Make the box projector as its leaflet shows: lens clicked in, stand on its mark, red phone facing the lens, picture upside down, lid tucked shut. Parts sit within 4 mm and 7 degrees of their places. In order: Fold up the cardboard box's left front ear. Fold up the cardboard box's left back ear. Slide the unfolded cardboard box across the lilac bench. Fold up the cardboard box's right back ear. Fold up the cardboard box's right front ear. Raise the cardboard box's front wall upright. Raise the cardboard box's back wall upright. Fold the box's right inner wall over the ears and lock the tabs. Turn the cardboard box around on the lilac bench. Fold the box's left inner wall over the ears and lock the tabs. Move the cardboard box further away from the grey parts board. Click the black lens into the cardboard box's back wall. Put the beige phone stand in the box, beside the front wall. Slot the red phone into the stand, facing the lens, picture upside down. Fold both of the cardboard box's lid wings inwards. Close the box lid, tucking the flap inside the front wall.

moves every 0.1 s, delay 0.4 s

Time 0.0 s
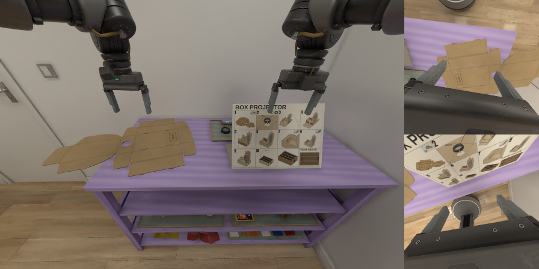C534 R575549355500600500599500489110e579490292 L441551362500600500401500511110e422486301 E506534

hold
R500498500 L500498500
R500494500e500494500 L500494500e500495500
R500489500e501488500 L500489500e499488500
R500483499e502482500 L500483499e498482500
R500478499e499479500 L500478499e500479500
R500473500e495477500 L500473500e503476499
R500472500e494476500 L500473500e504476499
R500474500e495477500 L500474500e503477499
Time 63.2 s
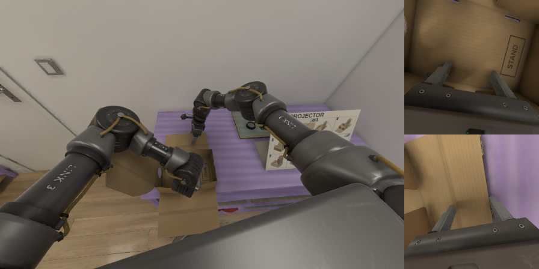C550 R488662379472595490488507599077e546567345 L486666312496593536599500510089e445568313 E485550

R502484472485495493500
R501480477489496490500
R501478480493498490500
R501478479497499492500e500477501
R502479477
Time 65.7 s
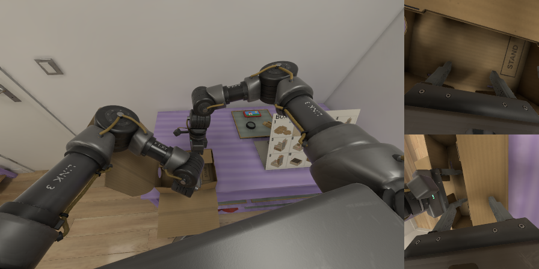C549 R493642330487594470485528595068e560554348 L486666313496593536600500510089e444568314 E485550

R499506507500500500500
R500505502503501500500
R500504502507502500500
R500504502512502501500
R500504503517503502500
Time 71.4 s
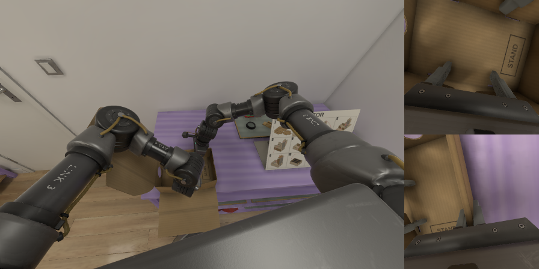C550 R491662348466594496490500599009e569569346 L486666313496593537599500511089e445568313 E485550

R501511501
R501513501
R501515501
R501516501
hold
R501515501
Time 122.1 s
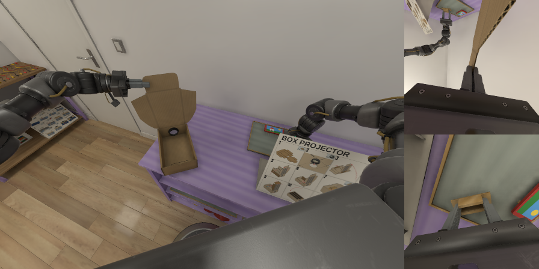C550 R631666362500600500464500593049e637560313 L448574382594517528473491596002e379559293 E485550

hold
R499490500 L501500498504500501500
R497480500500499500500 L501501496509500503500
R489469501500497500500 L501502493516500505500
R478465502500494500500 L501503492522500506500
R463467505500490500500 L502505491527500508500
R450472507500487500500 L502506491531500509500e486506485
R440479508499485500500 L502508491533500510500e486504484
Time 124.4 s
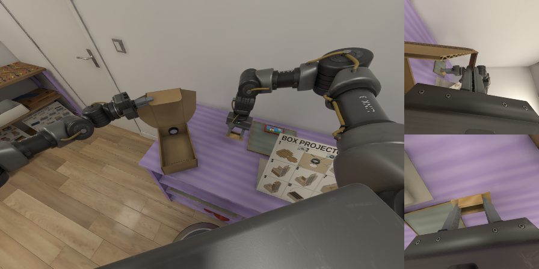C550 R540637363501600500406501535049e588543344 L451587373591494542508405468002e370574282 E485550

R437501476500483500500 L500490498473500492500
R438502475500483501500e440499495 L500489499469500491500
R441506474500483501500e443502492 L500488500468500491500
R443510474500483500500e443507489 L500488500468500491500
R451520476500486500500e448515487 L499489501470500492500
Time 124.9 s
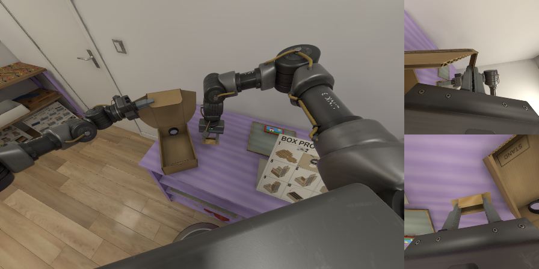C550 R507637353501600500400501505049e559544347 L451588373590495543507404474002e369573281 E485550

R461530480500490500500 L499491502475501493500
R476541484500494501500 L500493501481501494500
R487546488 L501495501487500496500
R495541492 L501497501493500498500
R498528495e495524496
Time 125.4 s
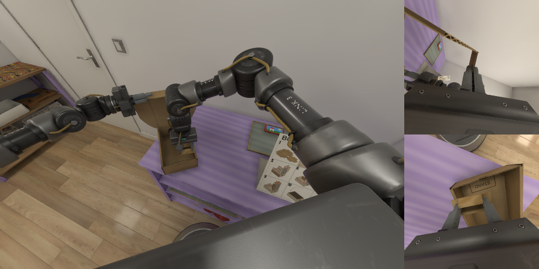C550 R479643341501600500403501477049e532548342 L451580373590505543492405529002e368567281 E485550

R500514498e499515498
R500506499
hold
hold
hold
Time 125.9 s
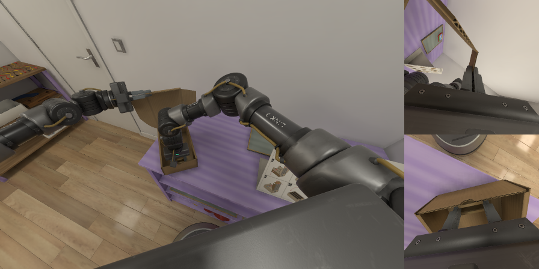C550 R474662335500600500404500474049e526563339 L451580373591508542487411544002e368567281 E485550

hold
hold
L501500500
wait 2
R500505505500499500500 L500500500500500500534
R499509510 L499500499
R499510508 L491499496499500500500
R500508504 L482498492
R500506501501500500500 L473496488499500500500
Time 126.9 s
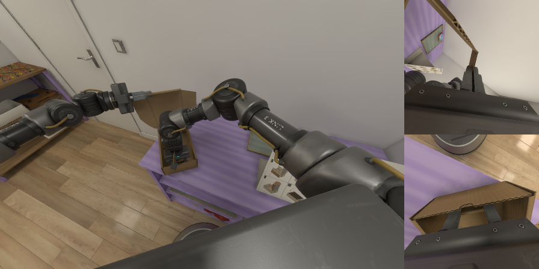C550 R474663336500600500404500474049e526564339 L451580373591508542488411544002e368567281 E485550

R500504499 L469496485498500499500
R500503499 L471496487
L478498490498500500500
R500501500 L489498495
hold
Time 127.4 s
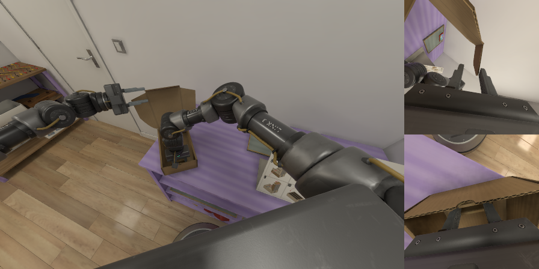C550 R473667339500600500404500473049e525567338 L443579370591508542487412545036e363565275 E485550

hold
hold
hold
hold
R500501500500500500527 L500500500500500500494
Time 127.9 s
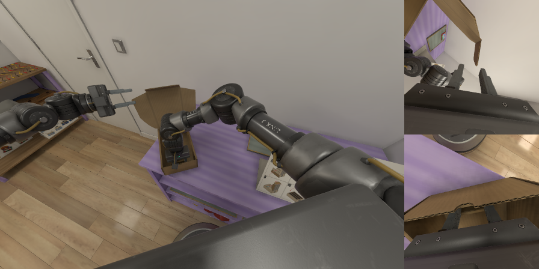C550 R473668338500600500404500473049e525567338 L435578367591509541487413547036e360564271 E485550

hold
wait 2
R500498500
R500489500
R500478500
R500463501
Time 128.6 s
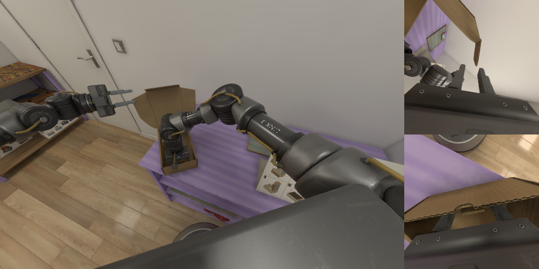C550 R473668338500600500404501473076e525567338 L435578367591509541487413547030e360564271 E485550

R501451503 L500500499
R507448507500498500500 L499501496
R516452512500497500500 L498502493
R531464518499495500500 L496502489
R544475522499493500500 L494503485
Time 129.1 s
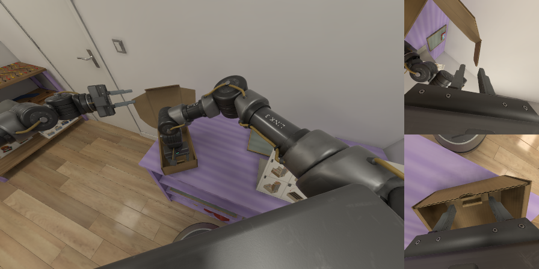C550 R474651339500600501404500473076e527558340 L435578366591509541487413547030e360565271 E485550

R554486525500491500500e551481511 L493505481
R558492526500490500500 L493507477500501501500e489498482
R561496526500489499500 L494510474501502503500e489494481
R561497525500489499500 L497510473502503505500
R562499525500490500500 L504513474502504508500
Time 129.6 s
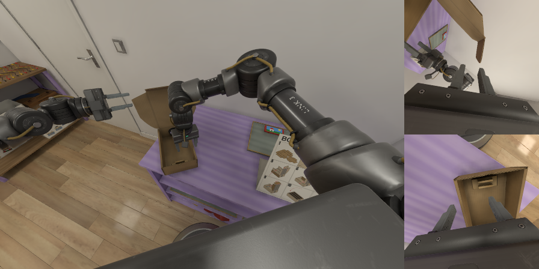C550 R490637348500600501407500463076e546543345 L432580360591509542487413547030e356565265 E485550

R562500525499490500500 L509514476502505510500
R562501525500490500500 L516516478503506513500
R562502525500489500500 L521516480504507516500
R562503523500489499500e543496490 L524518481504508518500
R562504522500490499500e539497489 L526518482504509519500
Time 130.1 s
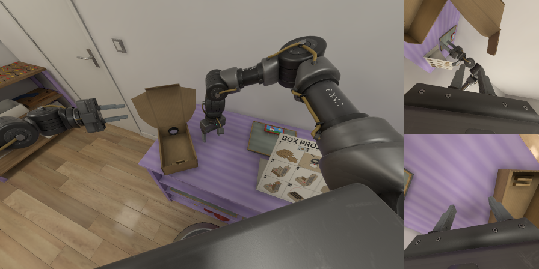C550 R521635361500600500416500446076e574539346 L432585347591517537499411545030e352561257 E485550

R563504522500490500500e537499488 L527519482505509520500
R564506522500489500500e537503487 L527518482505509520500
R564507521500489500500e535511487 L527519483504509520500
R563507520500489500500 L526519485504508519500
R563508519501490500500e528512487 L526520487504507516500
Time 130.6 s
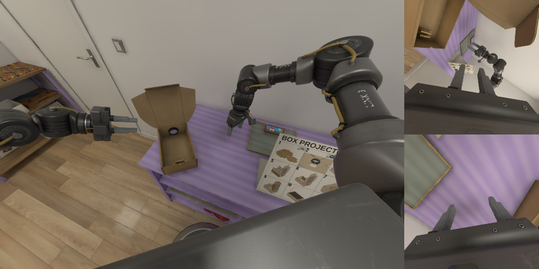C550 R553637373500600500427500432076e597538341 L444594338586542528532412535030e354553262 E485550

R564509519501489499500e523513489 L525520490503506514500
R563510517500489499500e519517491 L524521493502505511500
R563510517500489500500 L524520497502504508500
R563513516500490500500e508518498 L523522500501502505500
R561514517501490499500e499519502 L520519503
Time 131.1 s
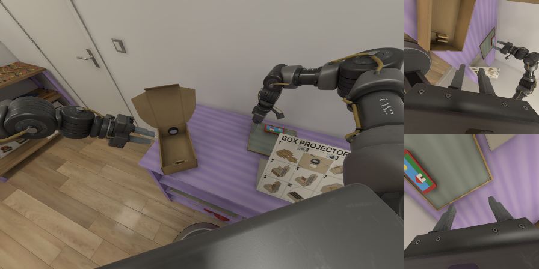C550 R585641383500600500441500419076e612544335 L458604331573565521561424523030e361547274 E485550

R557517514500490499500 L516517503500500501500
R553516513500491499500 L513514503
R540512511501493500500 L510510503
R526508508501495500500 L507508502
R513504504
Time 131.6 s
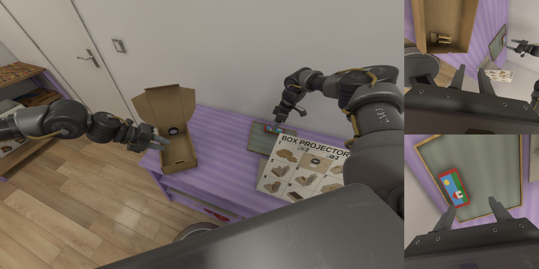C550 R617648391500600499457499410076e612553334 L468615330568571519568429519030e369550285 E485550

R505501502
hold
R500500501
hold
hold
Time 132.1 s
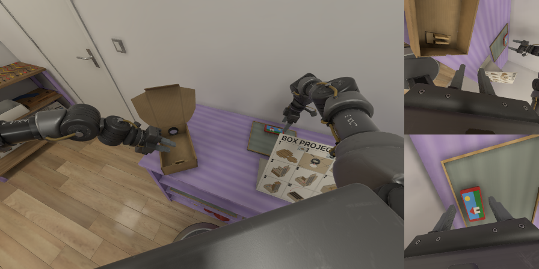C550 R630652394499600500464500407076e605562337 L472618331568571519568429519030e372552287 E485550

hold
hold
hold
L500500500
R500503500500499500500
R499508500
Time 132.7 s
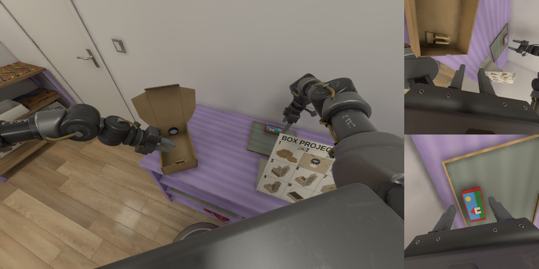C550 R630652394500600500464500407076e605563338 L472618331568571519568429519030e372552287 E485550

R498515500
R498521500
R499523500
R500522500
R500518500
R500513500
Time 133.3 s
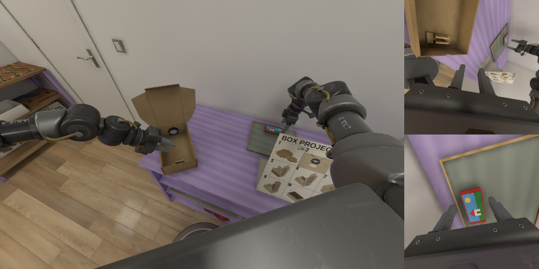C550 R629659394500600500464500407076e603567338 L472618332568571519568429519030e372552287 E485550

R499507500
hold
hold
hold
R500500500500500500460
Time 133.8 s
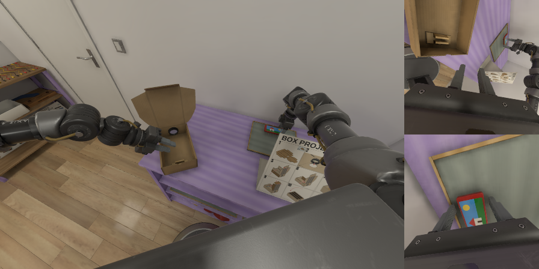C550 R629666394499600500465500407076e599576337 L472618332568571519568429519030e372552287 E485550

R500500500500500500460
R500500500500500500460
R500500500500500500460
R500500500500500500460
R500500500500500500490
R500500500500500500490
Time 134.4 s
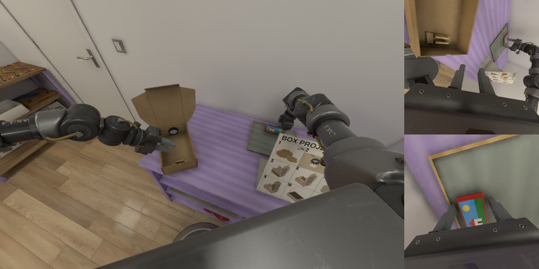C550 R629666395499600500464500407060e599576337 L472618332568571519568429519030e372552287 E485550

R500500500500500500490
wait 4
R500490500
R499479499
R493465497500502500500
R483459492500504500500
R468458487500506500500
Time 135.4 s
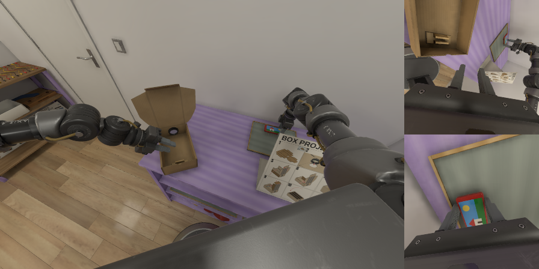C550 R629665394500600500465500407057e600575337 L472618331568571519568429519030e372552287 E485550

R456464482500507500500
R446471480500509500500
R441477478499511501500
R437481476499512501500
R437483474499512501500e498488500
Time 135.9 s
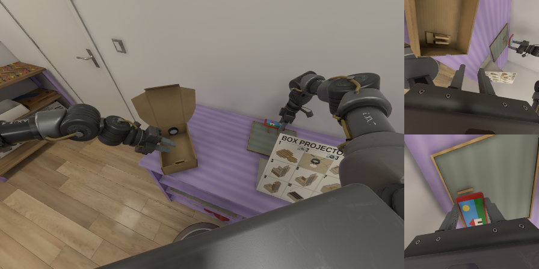C550 R618647390501600501457501410057e615554333 L472618332568571519568429519030e372552287 E485550

R437485473499512501500e494488504
R437487472499512501500e487486508
R437489472499512501500e481485511
R437490471499512502500e478488512
R436491469498512505500
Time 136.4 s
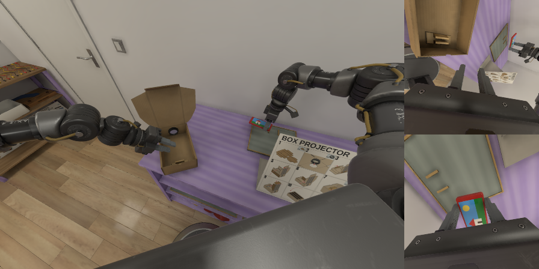C550 R588637378500600501441501420057e618547330 L472618331568571519568429519030e372552287 E485550

R436492468496512508500
R435493467494512513500
R435493467493512516500
R434494465491512518500
R435494465491511519500
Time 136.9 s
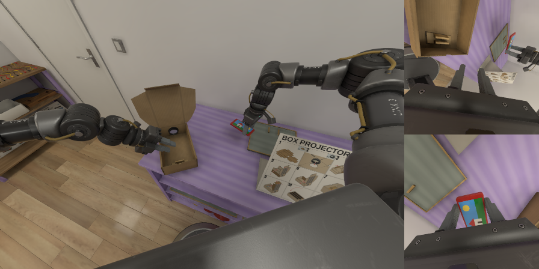C550 R556631364495600499425496434057e609542336 L472618331568571519568429519030e372552287 E485550

R435495464490511519500
R435496463490511519500
R435498463489511518500
R437499464488510517500
R440501465488509517500e481530505
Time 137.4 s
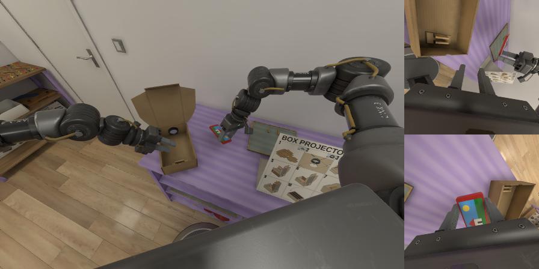C550 R523628347465593491420465452057e605549338 L472618332568571519568429519030e372552287 E485550

R446503468489508516500
R457503474492506512500
R470502481494504509500
R484501490496503505500
hold
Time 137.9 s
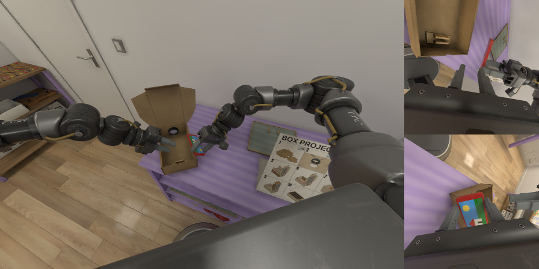C550 R493628330439577483427436474057e597564341 L472618332568571519568429519030e372552287 E485550

hold
hold
L503503500
L507506501
L512511503e510504509
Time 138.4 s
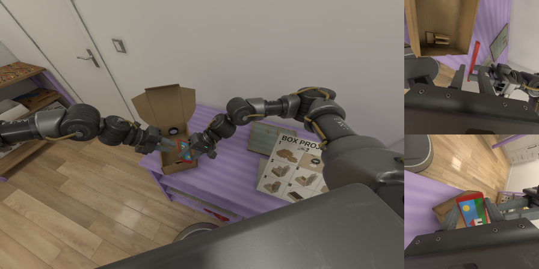C550 R485629325432571481432429481057e593570341 L472618332568571519568429519030e372552287 E485550

L515514505
L518516505
L517516504499499499500
L513513503
L509509502
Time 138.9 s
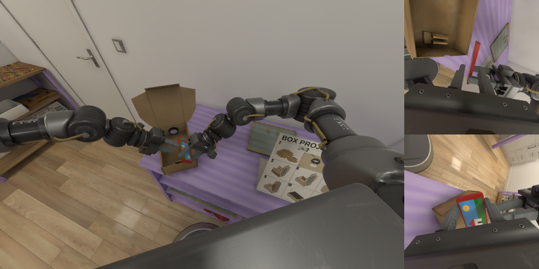C550 R485628325432571481432429481057e594570341 L476621333568571519568429519030e376554291 E485550

L505504502
hold
hold
hold
hold
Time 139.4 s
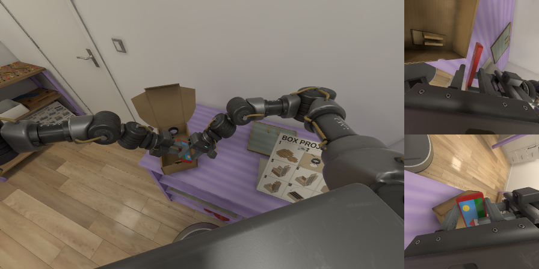C550 R485628325432571481432429481057e593570341 L482627334568570519567429521030e381559295 E485550

hold
L499500499
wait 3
L500500500500500500470
hold
hold
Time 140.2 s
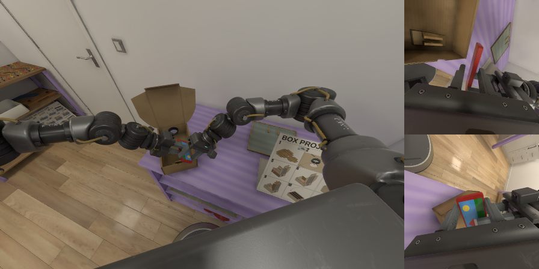C550 R485628325432571481432429481057e593570341 L482627334568570519567429521030e381559294 E485550

hold
hold
hold
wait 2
R500499500501500500513
hold
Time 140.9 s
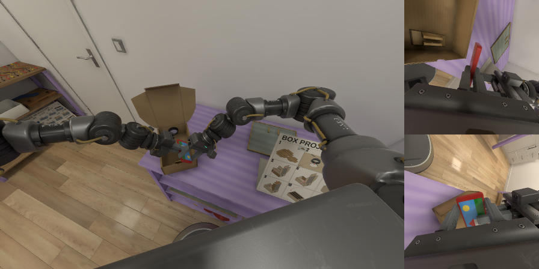C550 R485629325432571481432430481057e593570341 L482627334569570519567429520008e381559294 E485550

hold
hold
R504496500
R511490502
R519480507501499500500
R527471512502497500500
